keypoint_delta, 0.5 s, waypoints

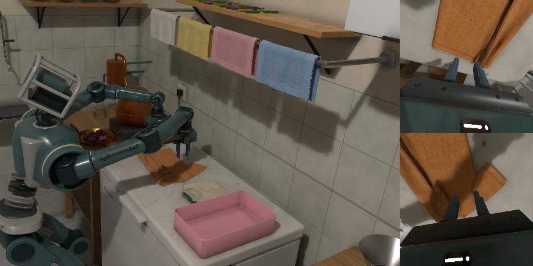R -16 845 1735, 1 100 7, 93 -3 38, 34. L -162 849 1902, -4 100 -6, -78 -7 -62, 34. Base. Camera 927, 3 39 92, 100 -8 0

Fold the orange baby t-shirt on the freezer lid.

R534539504521490580527487520 L523534525550501487516496505
